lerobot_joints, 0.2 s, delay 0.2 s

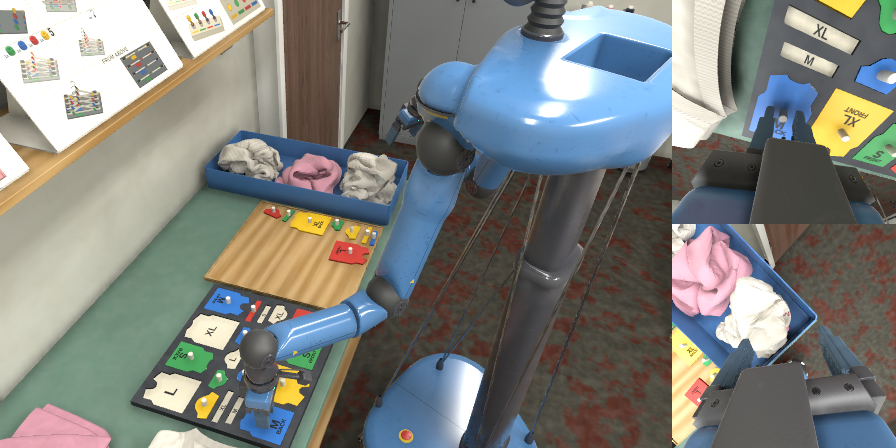R joints 12 10 125 0 -110 0, 517 -308 227, 41 -9 -91, -21 -98 0, 94. L joints 75 11 91 0 -102 -42, 189 628 41, 0 0 -100, 54 -84 0, 28. Torso joints 717. Base. Camera -355 1058 1105, 51 -60 -62, -75 -66 2
{"right_j1.pos": 12.0, "right_j2.pos": 10.4, "right_j3.pos": 124.7, "right_j4.pos": 0.1, "right_j5.pos": -110.1, "right_j6.pos": 0.0, "right_grip.pos": 100, "left_j1.pos": 75.2, "left_j2.pos": 11.4, "left_j3.pos": 90.9, "left_j4.pos": 0.0, "left_j5.pos": -102.2, "left_j6.pos": -42.3, "left_grip.pos": 30, "t1.pos": 716.9, "forward.pos": 0.0, "left.pos": 0.0, "turn_left.pos": 0.0}

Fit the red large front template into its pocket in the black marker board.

{"right_j1.pos": 12.1, "right_j2.pos": 10.4, "right_j3.pos": 124.6, "right_j4.pos": 0.1, "right_j5.pos": -110.1, "right_j6.pos": 0.0, "right_grip.pos": 100, "left_j1.pos": 74.1, "left_j2.pos": 10.1, "left_j3.pos": 96.4, "left_j4.pos": 0.0, "left_j5.pos": -106.4, "left_j6.pos": -43.7, "left_grip.pos": 30, "t1.pos": 716.9, "forward.pos": 0.0, "left.pos": 0.0, "turn_left.pos": 0.0}
